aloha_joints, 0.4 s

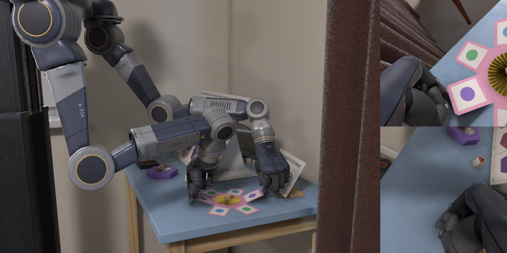R joints 2 17 -22 84 36 -102 -74, 360 -50 15, -12 -19 -98, -23 96 -16, 0, tips 21 44 80, 17 48 125, 6 43 74, -10 40 66, -22 39 60. L joints -10 43 -13 45 37 -71 -65, 562 -19 17, 0 9 -100, -19 98 9, 0, tips 21 -44 81, 18 -47 124, 6 -44 75, -10 -40 66, -22 -39 60. Torso joints 619. Base. Camera 369 -886 369, -1 98 -18, 100 1 -2
[-0.180, 0.757, -0.229, 0.786, 0.651, -1.246, -1.137, 0.00, 0.021, -0.044, 0.081, 0.018, -0.047, 0.124, 0.006, -0.044, 0.075, -0.010, -0.040, 0.066, -0.022, -0.039, 0.060, 0.037, 0.289, -0.386, 1.465, 0.621, -1.781, -1.296, 0.00, 0.021, 0.044, 0.080, 0.017, 0.048, 0.125, 0.006, 0.043, 0.074, -0.010, 0.040, 0.066, -0.022, 0.039, 0.060, 0.619, 0.000, 0.000, 0.000]

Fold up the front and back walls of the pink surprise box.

[-0.178, 0.787, -0.213, 0.769, 0.680, -1.320, -1.103, 0.00, 0.021, -0.044, 0.081, 0.017, -0.048, 0.124, 0.006, -0.044, 0.075, -0.010, -0.040, 0.067, -0.022, -0.038, 0.060, 0.052, 0.246, -0.381, 1.569, 0.593, -1.744, -1.305, 0.00, 0.021, 0.044, 0.080, 0.017, 0.048, 0.125, 0.006, 0.044, 0.075, -0.010, 0.040, 0.066, -0.022, 0.039, 0.060, 0.619, 0.000, 0.000, 0.000]
